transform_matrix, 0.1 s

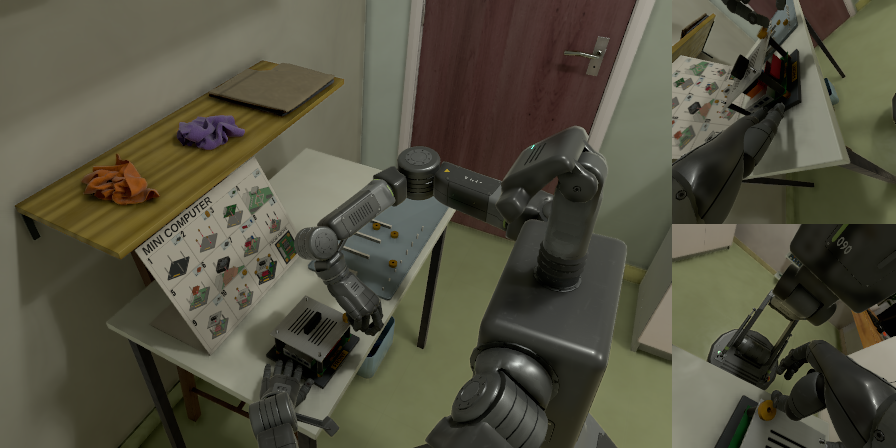R 352 -17 102, 0 0 -100, -100 7 0, 24, tips 16 30 123, 24 69 126, 6 69 125, -10 41 65, -22 39 60. L 426 193 -10, 20 0 -98, -35 93 -7, 30, tips 55 -104 74, 27 -143 97, 4 -153 102, -18 -145 97, -40 -123 85. Base. Camera 43 653 990, 37 -67 -64, -87 -49 0
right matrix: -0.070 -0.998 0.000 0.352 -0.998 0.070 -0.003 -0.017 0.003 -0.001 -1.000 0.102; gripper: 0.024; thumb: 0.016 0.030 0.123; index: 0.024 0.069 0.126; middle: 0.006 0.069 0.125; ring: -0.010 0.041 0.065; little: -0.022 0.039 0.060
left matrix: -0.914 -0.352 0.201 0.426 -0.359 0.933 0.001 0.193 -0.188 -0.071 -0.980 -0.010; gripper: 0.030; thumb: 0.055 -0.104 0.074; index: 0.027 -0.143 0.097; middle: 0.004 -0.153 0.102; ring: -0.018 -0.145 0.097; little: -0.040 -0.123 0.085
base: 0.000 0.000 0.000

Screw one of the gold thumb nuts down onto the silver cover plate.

right matrix: -0.070 -0.998 0.000 0.361 -0.998 0.070 -0.002 -0.007 0.002 0.000 -1.000 0.102; gripper: 0.029; thumb: 0.015 0.025 0.125; little: -0.021 0.039 0.060
left matrix: -0.922 -0.351 0.164 0.422 -0.344 0.936 0.069 0.200 -0.177 0.007 -0.984 -0.023; gripper: 0.015; index: 0.027 -0.133 0.107; middle: 0.009 -0.139 0.115; little: -0.040 -0.122 0.085
